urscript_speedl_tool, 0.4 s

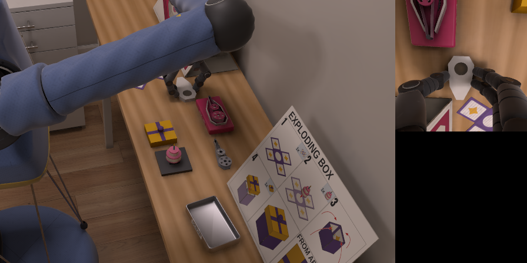R 39 1217 1418, 0 100 -1, -96 -1 -29, 47, tips 0 -36 176, 15 34 178, -15 33 178. Base. Camera 1239, 5 71 71, 100 -6 0

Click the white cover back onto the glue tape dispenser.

speedl(in_tool([0.000, 0.001, -0.024, 0.00, 0.00, 0.00]), a=5)
rq_move(201)
set_thumb([0.000, 0.000, 0.000])
set_index([0.000, 0.000, 0.000])
set_middle([0.000, 0.000, 0.000])
set_base([0.000, 0.000, 0.000])
